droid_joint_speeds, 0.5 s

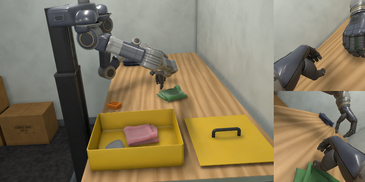R joints 7 67 -107 62 -41 39 93, 412 147 49, -8 29 -96, -26 92 30, 39, tips 16 21 124, 21 75 125, 4 76 125, -13 73 122, -28 75 110. L joints 45 2 -4 112 49 -80 -55, 440 305 132, 34 -12 -93, -88 31 -36, 32, tips 15 -25 124, 21 -73 125, 4 -72 125, -13 -73 122, -28 -75 109. Torso joints 628. Base. Camera 325 -1381 639, -4 93 -38, 100 1 -8

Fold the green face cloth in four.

[0.17, 0.01, 0.02, 0.11, 0.03, 0.07, -0.04, 0.65, -0.001, 0.001, 0.000, 0.000, -0.003, 0.000, 0.000, -0.006, 0.000, 0.000, 0.001, 0.000, 0.000, 0.002, 0.000, -0.01, -0.06, 0.00, -0.08, 0.22, -0.17, -0.32, 0.71, 0.000, 0.000, 0.000, 0.000, 0.005, 0.000, 0.000, 0.004, 0.000, 0.000, 0.006, 0.000, 0.000, 0.005, 0.000, 0.000, 0.000, 0.000, 0.000]
